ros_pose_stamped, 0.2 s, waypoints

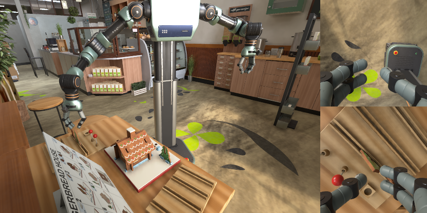R 345 -642 124, 6 -12 -99, -22 -97 11, 18, tips 0 -18 146, 12 17 147, -12 17 147. L 350 380 332, 0 0 -100, -1 -100 0, 17, tips 0 18 146, 12 -17 147, -12 -17 146. Base. Camera 1146 -394 546, -88 24 -42, 27 96 -2
right_pose: {position: {x: 0.3450, y: -0.6419, z: 0.1241}, orientation: {x: 0.992, y: -0.109, z: 0.037, w: 0.058}}
right_gripper: {position: 0.0178}
right_thumb: {thumb_x: 0.0000, thumb_y: -0.0181, thumb_z: 0.1458}
right_index: {index_x: 0.0115, index_y: 0.0169, index_z: 0.1469}
right_middle: {middle_x: -0.0115, middle_y: 0.0168, middle_z: 0.1466}
left_pose: {position: {x: 0.3502, y: 0.3795, z: 0.3323}, orientation: {x: 1.000, y: -0.003, z: 0.000, w: 0.001}}
left_gripper: {position: 0.0175}
left_thumb: {thumb_x: 0.0000, thumb_y: 0.0177, thumb_z: 0.1456}
left_index: {index_x: 0.0115, index_y: -0.0169, index_z: 0.1466}
left_middle: {middle_x: -0.0115, middle_y: -0.0169, middle_z: 0.1463}
base: {forward: 0.0000, left: 0.0000, turn_left: 0.000}

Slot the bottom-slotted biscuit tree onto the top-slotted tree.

right_pose: {position: {x: 0.3457, y: -0.6431, z: 0.1129}, orientation: {x: 0.992, y: -0.109, z: 0.037, w: 0.058}}
right_thumb: {thumb_x: 0.0000, thumb_y: -0.0182, thumb_z: 0.1458}
right_index: {index_x: 0.0115, index_y: 0.0170, index_z: 0.1468}
right_middle: {middle_x: -0.0115, middle_y: 0.0169, middle_z: 0.1466}
left_pose: {position: {x: 0.3508, y: 0.3800, z: 0.3319}, orientation: {x: 1.000, y: -0.004, z: 0.002, w: 0.006}}
left_gripper: {position: 0.0181}
left_thumb: {thumb_x: 0.0000, thumb_y: 0.0187, thumb_z: 0.1455}
left_index: {index_x: 0.0115, index_y: -0.0166, index_z: 0.1465}
left_middle: {middle_x: -0.0115, middle_y: -0.0170, middle_z: 0.1463}
base: {forward: 0.0003, left: 0.0004, turn_left: 0.000}
